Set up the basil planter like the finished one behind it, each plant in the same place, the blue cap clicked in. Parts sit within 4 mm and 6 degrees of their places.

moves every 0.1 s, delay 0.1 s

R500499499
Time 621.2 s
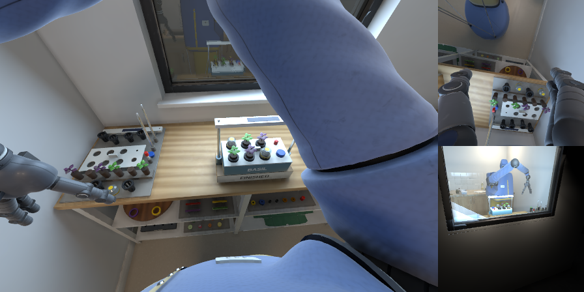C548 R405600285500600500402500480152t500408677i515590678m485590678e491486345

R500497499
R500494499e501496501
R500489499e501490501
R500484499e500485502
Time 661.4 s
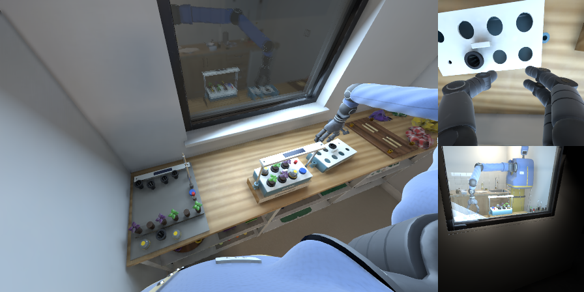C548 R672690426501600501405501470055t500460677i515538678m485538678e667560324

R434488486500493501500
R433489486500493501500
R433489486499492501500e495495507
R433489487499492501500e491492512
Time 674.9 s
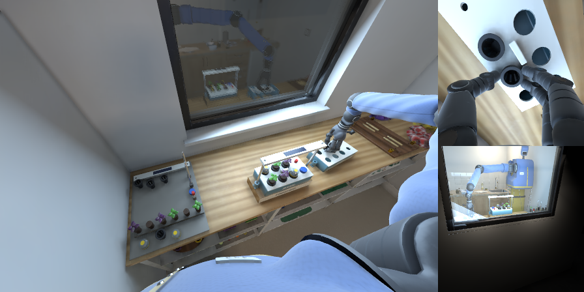C548 R689701424501600500480500402042t500467677i515531678m485532678e665564327

Rt500494500i500506500m500506500
Rt500494499i500506500m500506500
Rt500495499i500505500m500505500
Rt500498499i500504500m500504500
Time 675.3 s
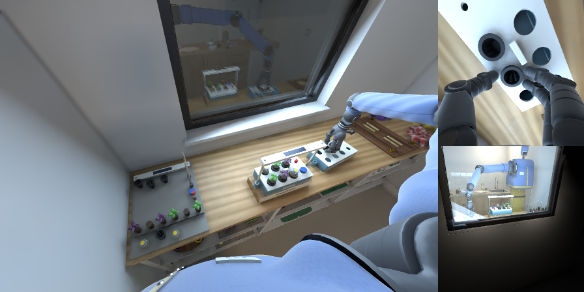C548 R689701424501600500480500402053t500461677i515536678m485537678e665564327

Rt500501500
hold
Rm500502501
Rm500501501
Ri500500501
R499497498i500498500
R497489498
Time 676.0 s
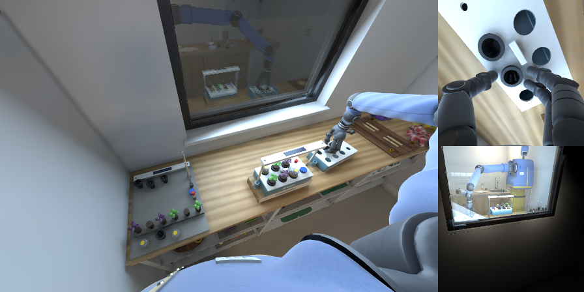C548 R689701423501600500480500402055t500462676i515539678m485539678e665564327

R493481498t500499500i500499500m500501500
R481478498m500499500
R466481496
R455483495e500491499
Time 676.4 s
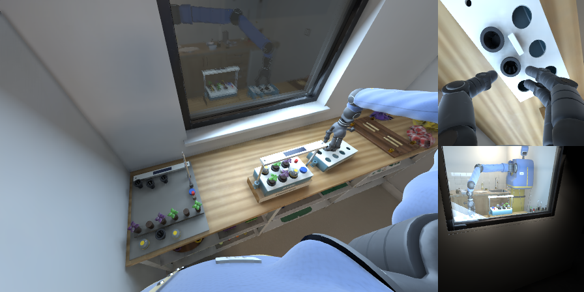C548 R681694423501600501480501402055t500461676i515538678m485539678e667561323

R449484494
R442482494
R437483493
R436483492
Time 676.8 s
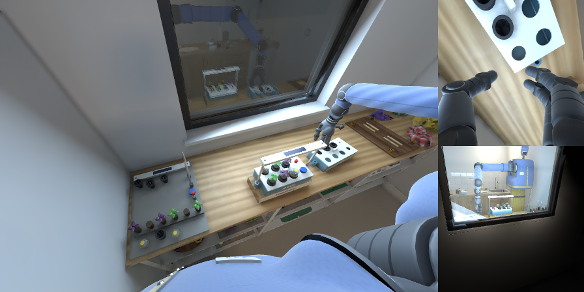C548 R657687421501600501480501402055t500461676i515538678m485539678e669557321

R435483492e494495510
R435483492e491494513
R434483492e490495515
R435484491e487497517
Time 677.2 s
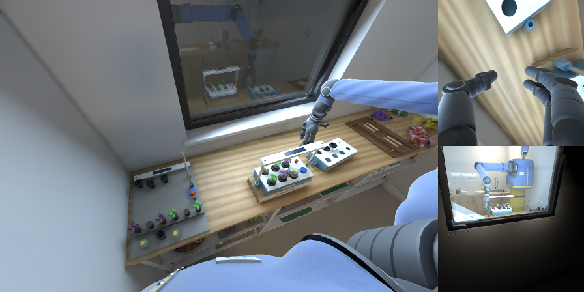C548 R629681418502600501480501402055t500461676i515538678m485538678e667554325

R435483491e485497519
R436484491e483496521
R436484490e483495521
R435484489e480496523
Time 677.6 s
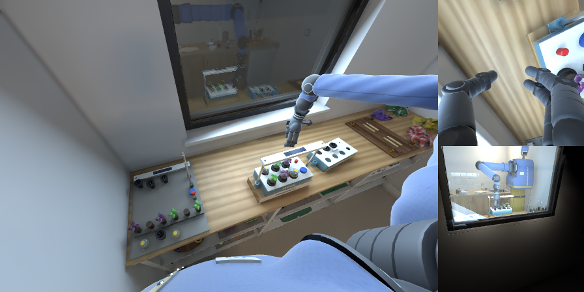C548 R602674415501600501480501402055t500461676i515538678m485538678e661552332

R436483487e479496523
R436484485e480496522
R437484483e477496523
R438483481499500501500e477494522
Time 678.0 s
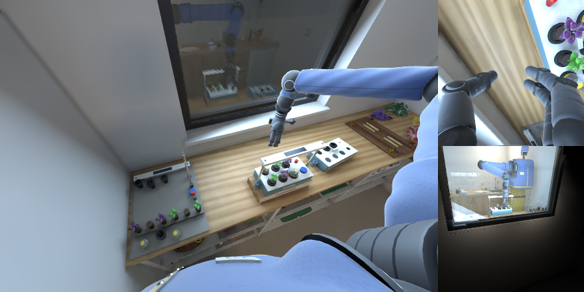C548 R575668409501600501480501402055t500461676i515538678m485538678e651549342

R438483480e473494524
R438483481e470490525
R436483483e460469528
R437484483e454465528
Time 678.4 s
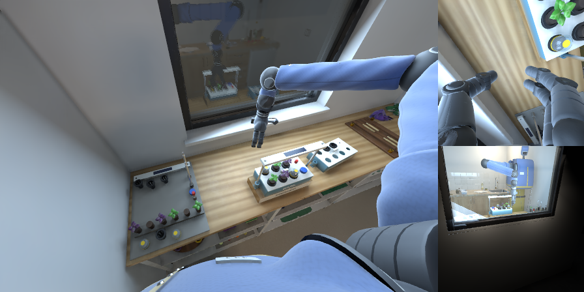C548 R547661402500600500480501402055t500461676i515538678m485538678e637541354

R437481484e457476525
R438483484e457489524
R438484484e454481522
R438485484e449475520
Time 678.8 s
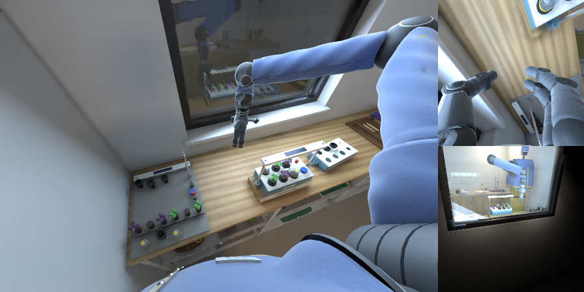C548 R521654395501600500480500402055t500461676i515538678m485538678e616531365

R437485484e447483519
R436485483e447492518
R436486484e448495516
R436488484e447497514
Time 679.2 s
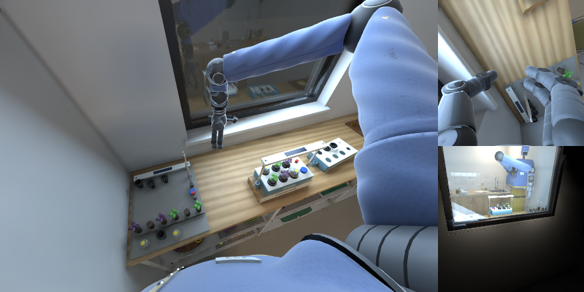C548 R494648389501600500480500402055t500461676i515538678m485538678e592524373

R436490483e446498512
R437494482e444501510
R436497482e442503508
R437506483e442510507
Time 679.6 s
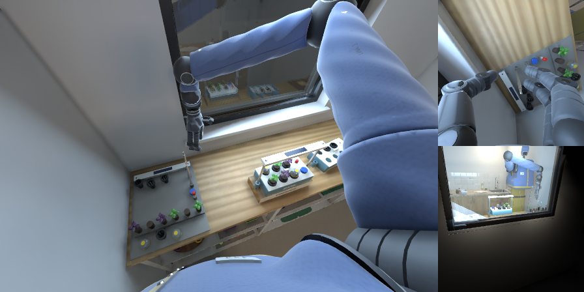C548 R467646382501600500480500402055t500461676i515538678m485538678e567523377

R439515484e444517506
R442526486e444523504
R447535488e446528502
R452542489
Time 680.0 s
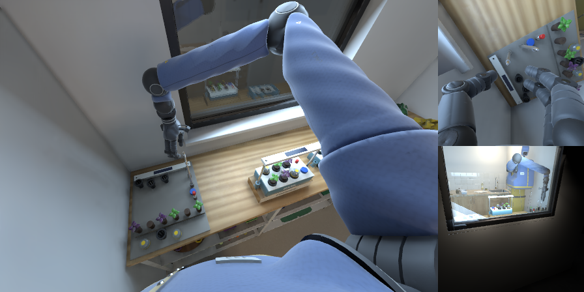C548 R442657377501600500480500402055t500461676i515538678m485538678e541531379

R457547490
R461551491
R465553492e461539495
R470551494
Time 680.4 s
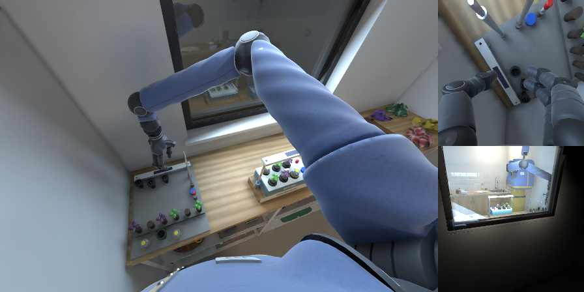C548 R425678374501600499480499402055t500461676i515538678m485538678e522547378

R476547495
R485540497
R492533498e491533497
R496523499e498526498
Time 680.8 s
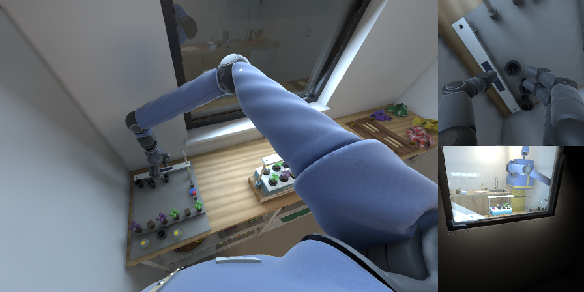C548 R417696372501600499480500402055t500461676i515538678m485538678e513561375

R499515500501501501500
R500506500
hold
R499499499
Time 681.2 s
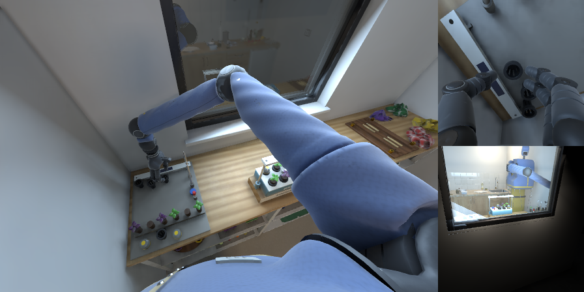C548 R417701372500600500480500402055t500461676i515538678m485538678e513566375

hold
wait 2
R501499499
hold
hold
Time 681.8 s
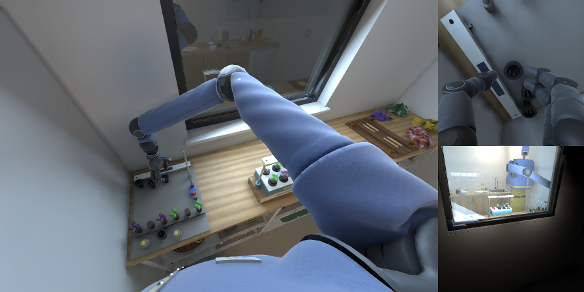C548 R417701373500600500480500402055t500461676i515538678m485538678e513566375

hold
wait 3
R499506497
R499512496
R499514496
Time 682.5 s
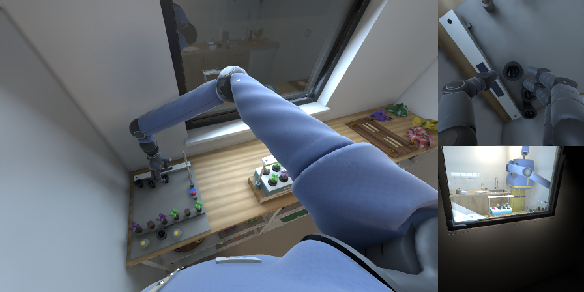C548 R417704372500600500480500402055t500461676i515538678m485538678e512568375

R499512498t500503501i500496500m500495500
R499510498t500504501i500495500m500494500
R500507498t500505500i500495500
Rt500506500i500495500m500494500
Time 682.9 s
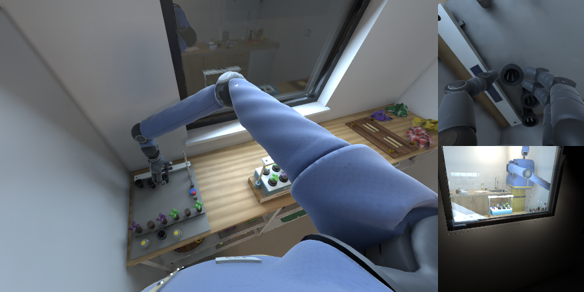C548 R417709371500600500480500402047t500464677i515534678m485534678e512571374

Rt500506500i500495500m500494500
Rt500505500i500495500m500494500
Rt500500499i500495500m500499500
Rt500503499i500498500m500497499
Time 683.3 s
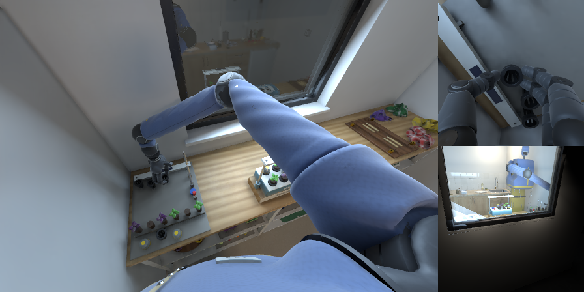C548 R417709371500600500480500402041t500467677i515530678m485531679e512571374

Rt500507498i500497499m500495498
R499497499t500509498
R502489500t500508498
R505478500i500496499m500494499
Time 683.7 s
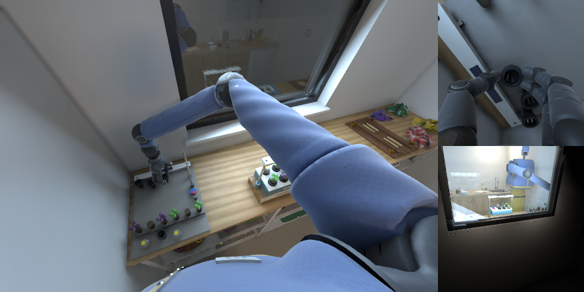C548 R417708371500600500480500402039t500468677i515530678m485530678e512571374

R509469501t500506499
R513463500e515473506
R517454500
R520448500t500507498i500495498
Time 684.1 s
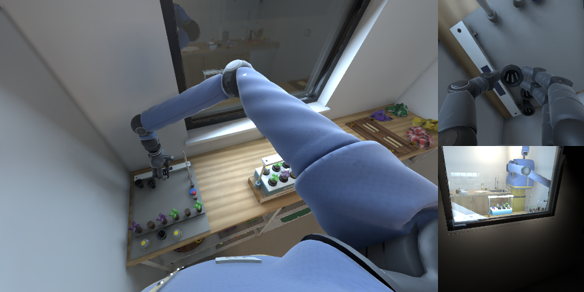C548 R423691372499600501480501402039t500468677i515530678m485530679e520559377

R522442500t500508498m500493498
R523438500t500509498i500494499m500492498
R526437501i500494499e530458502
R528438501e532457500
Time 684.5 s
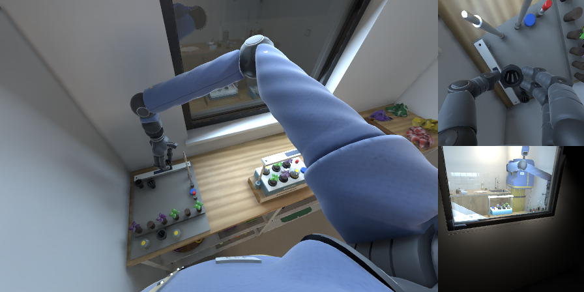C548 R433666373499600501480501402039t500469677i515530678m485530678e534541380

R532441501
R537445503
R545454506
R553466509e554474495
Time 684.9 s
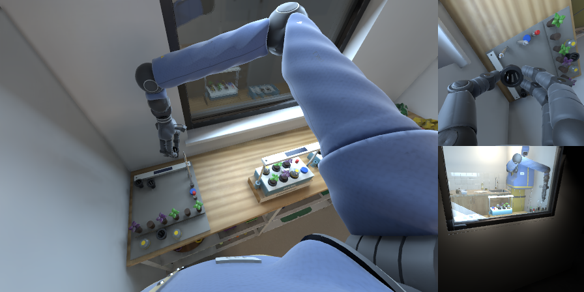C548 R449643375499600501480501402039t500469677i515530678m485530678e553526379

R560482512e554468490
R564495514e556479490
R564504515e559497492
R564510515e559505491
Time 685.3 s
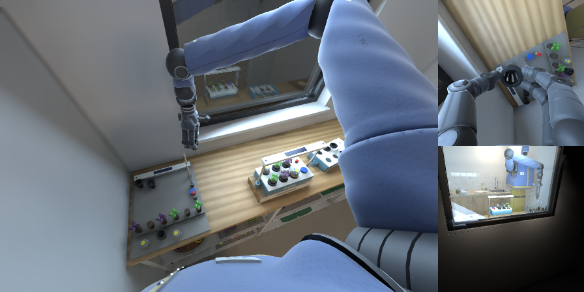C548 R476639381499600501480500402039t500469677i515530678m485530678e578518375

R563513516
R562514515500499499500
R562515515
R562515515e554512483
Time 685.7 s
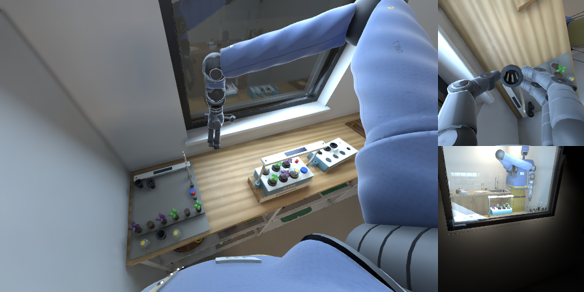C548 R504646388500600500481500402039t500469677i515530678m485530678e603522369

R562515515e551510481
R561514515e550511479
R562514515e549512477
R562513514e546513476
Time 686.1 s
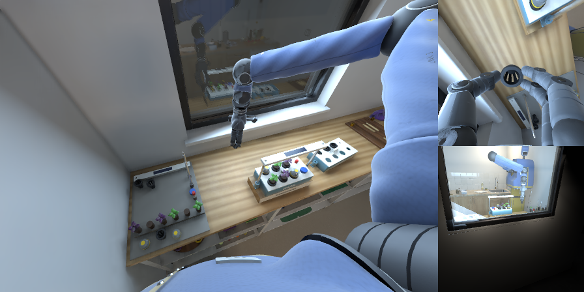C548 R531653395499600500481500402039t500469677i515530678m485530678e624526360

R562513515e545517475
R563513515e543520474
R563513514
R563512514
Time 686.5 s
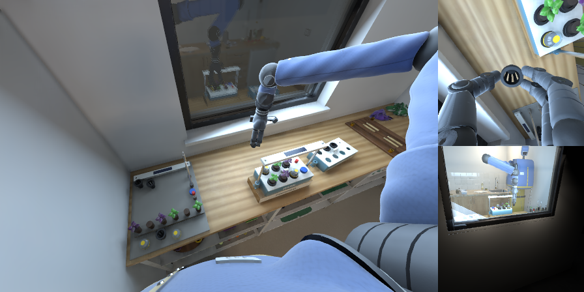C548 R558659402500600500481500402039t500469677i515530678m485530678e643533348

R563512514e532513474
R562512513e530511474
R562512513e526511476
R564512512e523510477
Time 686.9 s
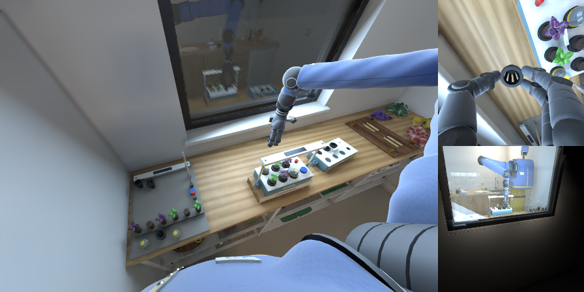C548 R586666408499600500481500402039t500469677i515530678m485530678e656538336

R563512512e521510478
R563513511e518513481
R563513510e516511482
R563514508e513510485
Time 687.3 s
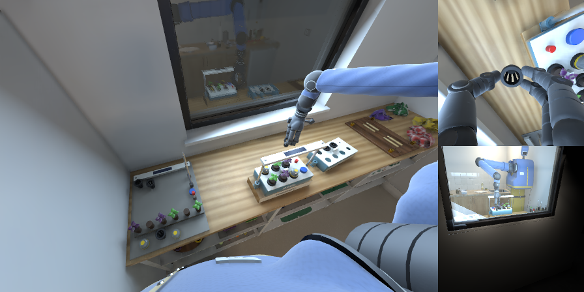C548 R614672413499600500481499402039t500469677i515530678m485530678e664542327

R564514507e512511486
R564514505e510510488
R563516503e508510490
R562516503
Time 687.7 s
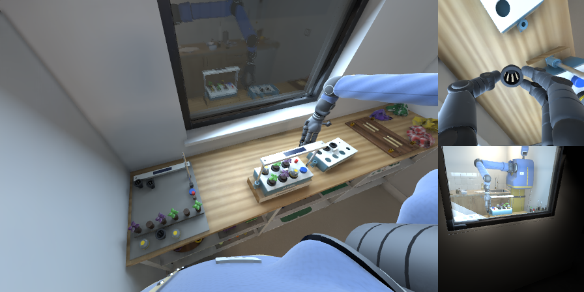C548 R642679416499600499481499402039t500469677i515530678m485530678e669546321

R557514502e506518493
R551513501e506525494
R542511500e504523497
R534508500
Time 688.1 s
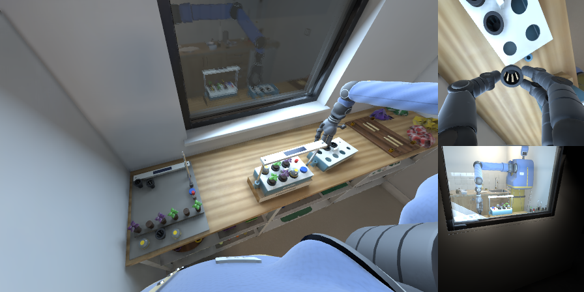C548 R665686417499600499481499402039t500469677i515530678m485530678e672554317

R523505500
R514502500
R506500499
hold
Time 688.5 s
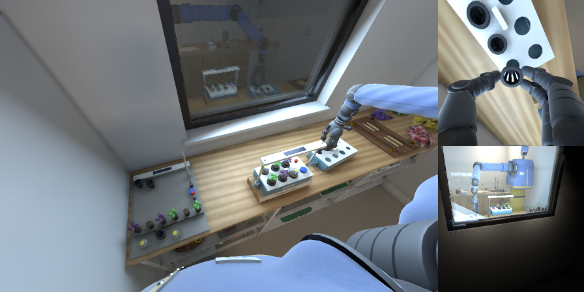C548 R673688417500600500480500402039t500469677i515530678m485530678e672556317

hold
R499499498
hold
hold
R498498498
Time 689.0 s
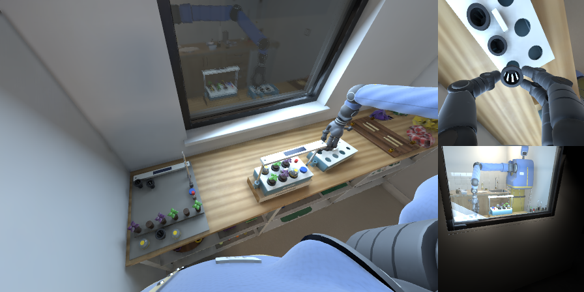C548 R673688417500600500480500402039t500469677i515530678m485530678e672556317

hold
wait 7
R499497498
hold
R499497499
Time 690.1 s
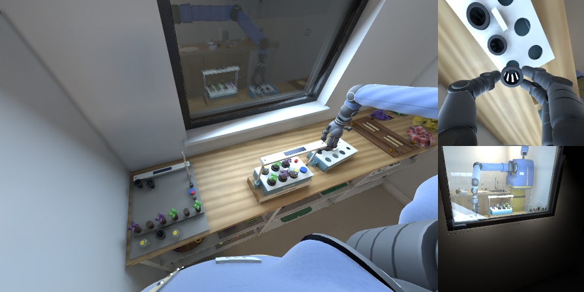C548 R672688417500600500480500402039t500469677i515530678m485530678e672556317

hold
hold
R500505496
R500513495
R500518496
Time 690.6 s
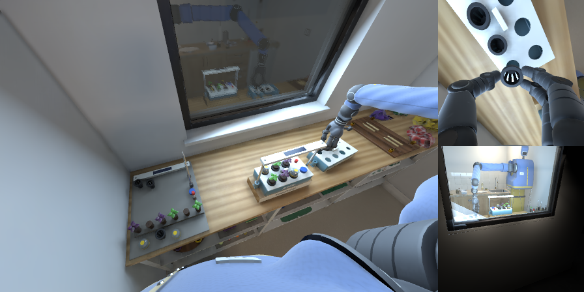C548 R673690416500600500480500402039t500469677i515530678m485530678e672557317

R499518498
R499516498
R499512499
R499509498
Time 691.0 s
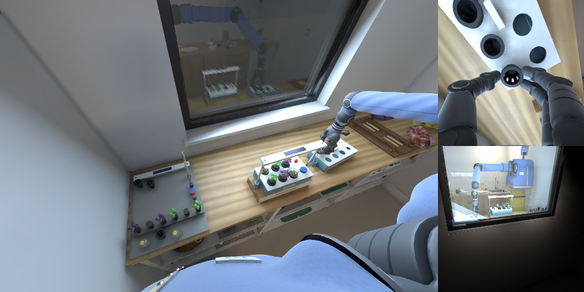C548 R673698416500600500481500402039t500469677i515530678m485530678e670559319

R499506499t500506499i500495499m500494499
Rt500502500i500498500m500498500
Rt500499500i500501500m500501500
R499498498t500498500i500502500m500502500
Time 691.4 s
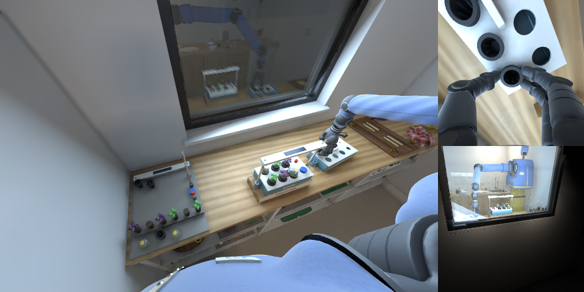C548 R673701416500600500480500402040t500468677i515530678m485531679e670560320

Rt500497500i500504500m500504500
Rt500496500i500505500m500505500
Rt500496500i500505500m500506500
Rt500497499m500505499
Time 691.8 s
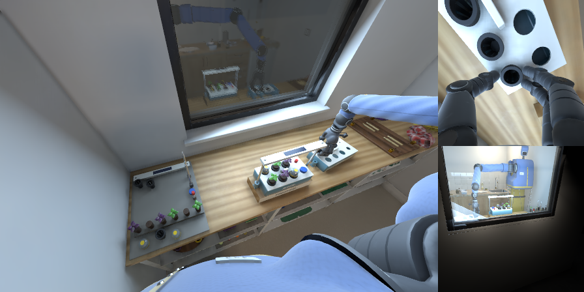C548 R673701416500600500480500402048t500464677i515534678m485534679e670560320

Rm500504499
Rm500501500
Rm500499500
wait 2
R497489499
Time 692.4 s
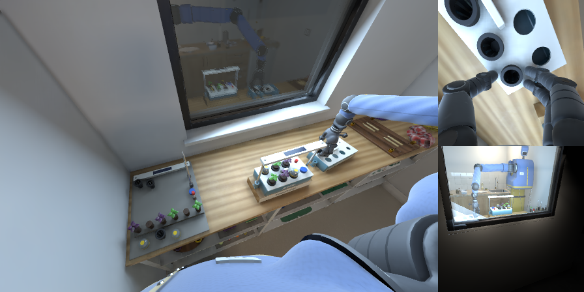C548 R673701416500600500480500402052t500462676i515536678m485537678e670560320

R493480499t500499500i500502500m500501500
R482478500500501500500e497492503
R468480501
R456482503500502500500
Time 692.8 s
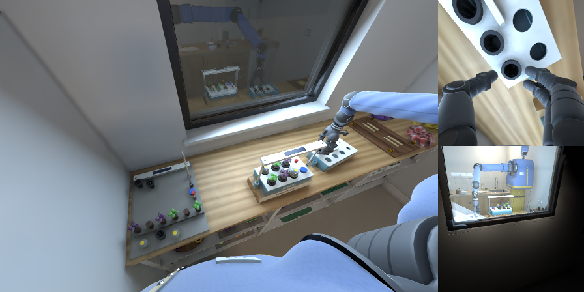C548 R667695416500600500480500402054t500461676i515538678m485538678e671557318

R449484503500503500500
R443483502500503500500
R439483501500503500500
R436483501499503500500e486494521
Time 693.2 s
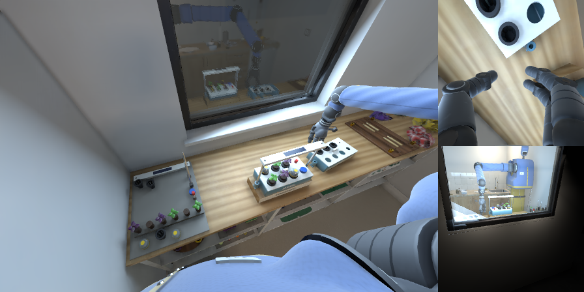C548 R645688418501600501476501403054t500461676i515538678m485538678e669556322

R435484500499503501500e483493523
R435485499500504501500e484495521
R436488495500504500500e482498522
R436489492499504500500e481499523
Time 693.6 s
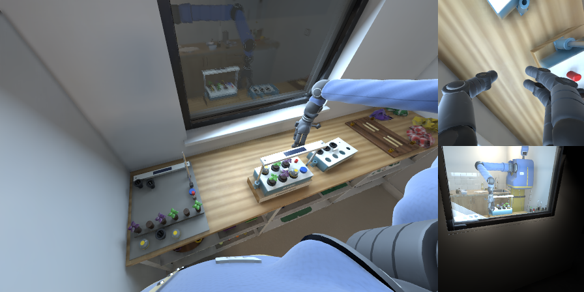C548 R621682419501600501471501404054t500461676i515538678m485538678e664553328

R435491490499505501500e480500523
R436494486500506501500e481500521
R436495483500506501500e480501521
R437497479500507501500e479502521
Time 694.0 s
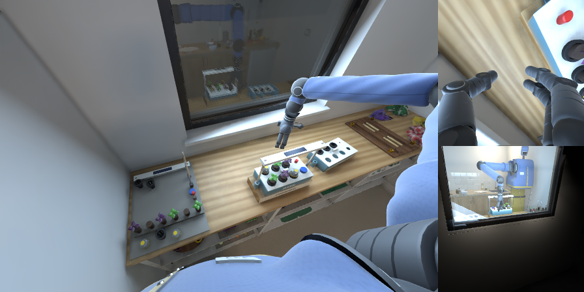C548 R590680414501600501463501407054t500461676i515538678m485538678e654552340

R438500476499507500500
R440501473499507500500
R441503470500507501500e476507520
R443503468500508501500e475505520
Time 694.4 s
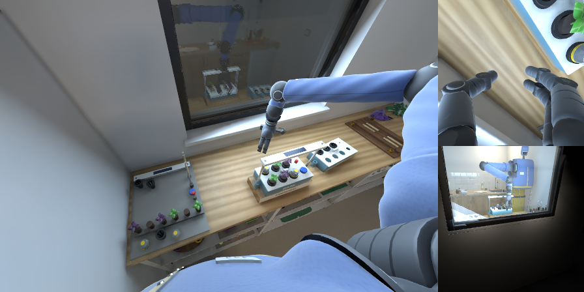C548 R564680404501600500453501412054t500461676i515538678m485538678e644554349

R443502466500507501500e472505521
R443502465499507501500
R445501464499506500500
R446500462500506500500
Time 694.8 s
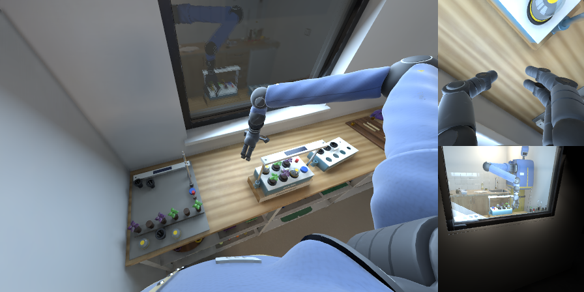C548 R540680390501600501444501417054t500461676i515538678m485538678e631554359

R447502460500506501500e465508521
R448501458499506501500e461507521
R449500458499505500500
R450501457499505500500
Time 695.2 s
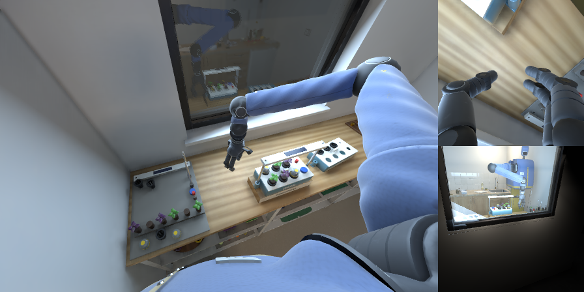C548 R517682373501600500436501423054t500461676i515538678m485538678e613559369

R450500457500505501500e447490521
R451500456500505501500e443488520
R450499456500505500500e444502517
R452500454499506500500e444511513
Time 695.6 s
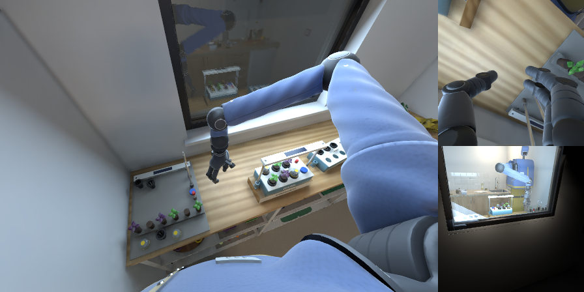C548 R496682355501600501431501428054t500461676i515538678m485538678e588557378

R452499455499506500500e442509511
R452500454500505500500e438512508
R452500454500505500500e437512505
R453501454500505501500e438512501
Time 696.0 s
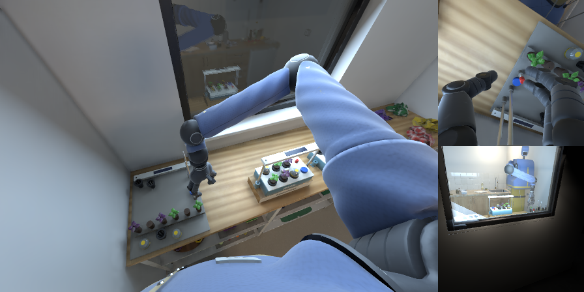C548 R475683336501600501425501434054t500461676i515538678m485538678e558562382

R453503454500504500500e437515498
R453504454500504500500e434516493
R453507454499504500500e435516489
R453508455499503501500e439516486
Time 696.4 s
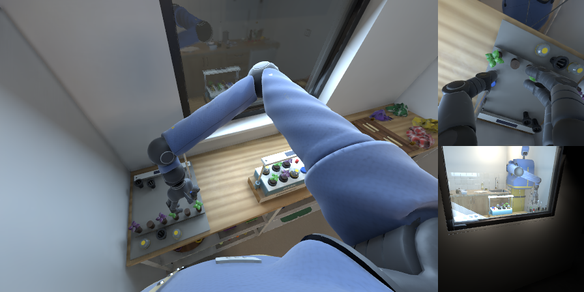C548 R455685316501600501420501439054t500461676i515538678m485538678e528568379

R454510457500503501500e440515483
R459515460500503500500e438497481
R465520467500503500500e439478479
R475523477e459489484
